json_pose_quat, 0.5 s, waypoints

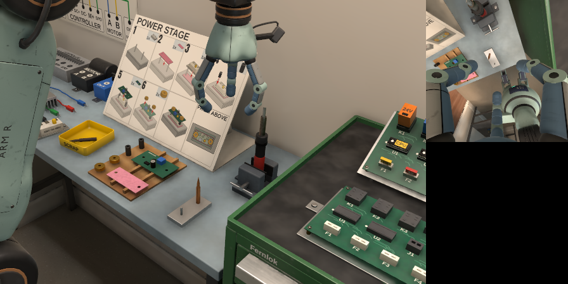R 434 89 266, 1 0 -100, -67 -74 0, 70, tips 0 -43 146, 37 21 146, -37 21 146. Base. Camera -31 -481 641, 51 67 -54, 81 -59 3
{"arm": {"position": [0.434, 0.089, 0.266], "rotation": [0.000, 0.934, -0.358, 0.003], "gripper": 0.070, "thumb": [0.000, -0.043, 0.146], "index": [0.037, 0.021, 0.146], "middle": [-0.037, 0.021, 0.146]}, "base": [0.000, 0.000, 0.000]}

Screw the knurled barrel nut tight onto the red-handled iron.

{"arm": {"position": [0.422, 0.087, 0.267], "rotation": [0.002, 0.934, -0.358, 0.000], "gripper": 0.071, "index": [0.038, 0.022, 0.147]}}
